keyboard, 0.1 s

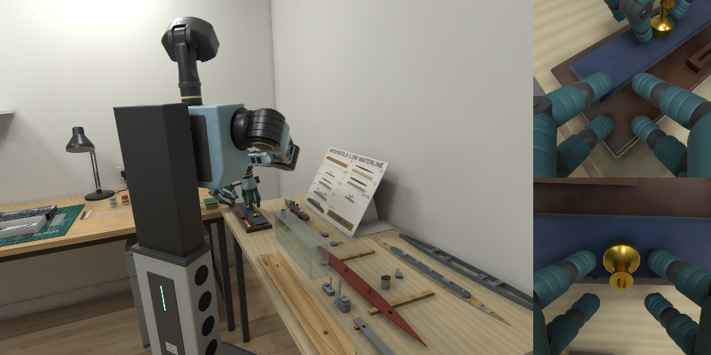R -94 493 1346, 12 99 5, -37 0 93, 36, tips 19 -26 131, 19 26 131, -19 26 131, -19 -26 131. L -193 491 1415, 77 57 -29, -35 0 -94, 13, tips 19 15 131, 19 -15 131, -19 -15 131, -19 15 131. Base. Camera 537, -2 27 96, 100 6 0

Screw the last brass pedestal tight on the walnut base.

R> a3 w2 q13 x1 L> middle 0 0 -1
